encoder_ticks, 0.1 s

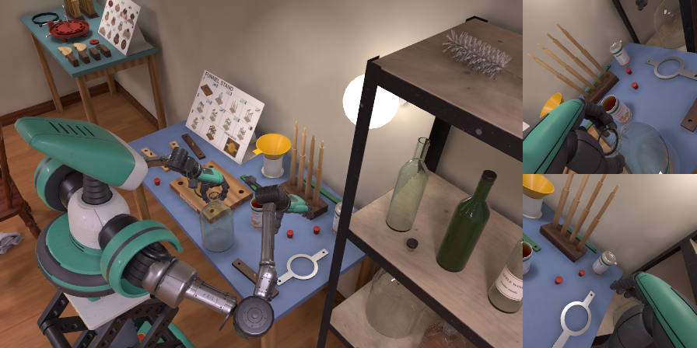R joints 58 65 -35 119 -122 85 -139, 515 -268 998, 0 0 -100, 100 0 0, 96, tips 15 -12 123, 21 106 124, 4 106 125, -13 107 122, -28 104 102. L joints 59 29 -53 127 36 -98 49, 436 14 950, 0 0 -100, -94 34 0, 36, tips 15 -21 125, 24 -72 126, 6 -72 126, -10 -40 66, -21 -39 60. Torso joints 227. Base. Camera -211 -915 2045, 51 55 -66, 73 -68 1
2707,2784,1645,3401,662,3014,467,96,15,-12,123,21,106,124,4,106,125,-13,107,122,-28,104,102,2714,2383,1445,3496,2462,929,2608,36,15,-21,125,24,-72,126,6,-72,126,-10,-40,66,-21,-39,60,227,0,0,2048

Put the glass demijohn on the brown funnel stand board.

2707,2784,1645,3401,662,3014,467,96,15,-12,123,21,106,124,4,106,125,-13,107,122,-28,104,102,2714,2384,1444,3497,2461,929,2608,19,15,-20,125,24,-70,126,6,-71,126,-10,-40,66,-21,-39,60,227,0,0,2048
